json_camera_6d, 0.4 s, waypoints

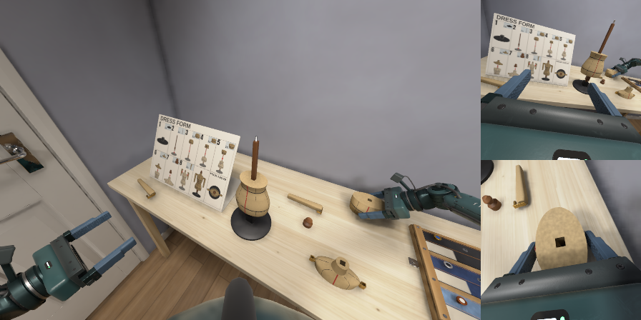R 470 176 637, -59 34 73, 55 -49 68, 90. L -293 164 394, 57 -46 68, 82 34 -45, 110. Base. Camera 555, 0 -80 -60
{"right": {"position": [0.470, 0.176, 0.637], "rotation": [-0.590, -0.800, -0.107, 0.548, -0.495, 0.675], "gripper": 0.090}, "left": {"position": [-0.293, 0.164, 0.394], "rotation": [0.024, -0.819, -0.573, 0.822, 0.342, -0.455], "gripper": 0.110}, "base": [0.000, 0.000, 0.000]}

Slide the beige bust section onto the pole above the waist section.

{"right": {"position": [0.470, 0.176, 0.637], "rotation": [-0.590, -0.800, -0.107, 0.548, -0.494, 0.675], "gripper": 0.082}, "left": {"position": [-0.293, 0.164, 0.394], "rotation": [0.024, -0.819, -0.573, 0.822, 0.342, -0.455], "gripper": 0.110}, "base": [0.000, 0.000, 0.000]}
